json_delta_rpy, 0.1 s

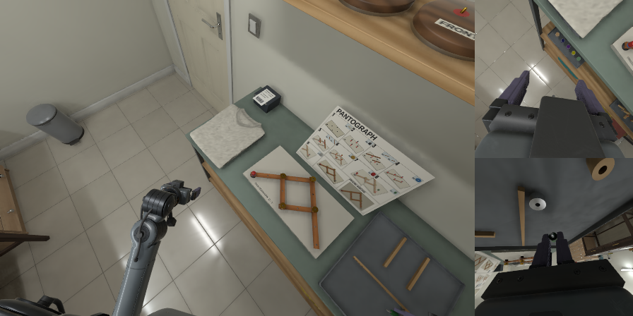R 124 -586 62, 12 64 -76, -98 18 -1, 15. L 369 261 157, 47 2 -88, 1 -100 -2, 94. Base. Camera 220 14 861, 42 10 -90, 23 -97 0

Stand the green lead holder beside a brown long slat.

{"right": {"position": {"x": 0.6, "y": 2.0, "z": 6.8}, "rotation": {"roll": -2.1, "pitch": 0.3, "yaw": 0.2}, "grip": 0.00}}
